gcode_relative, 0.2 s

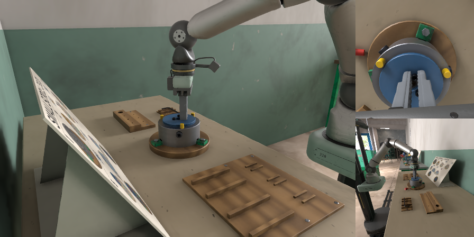R 541 -233 101, 0 0 -100, 59 81 0, 8. Camera 905 367 348, -47 -82 -35, -86 50 -2

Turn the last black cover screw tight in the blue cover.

G91 G1 X-0.1 Y-0.3 Z-0.1 A0.0 B0.0 C-0.2 S18.5
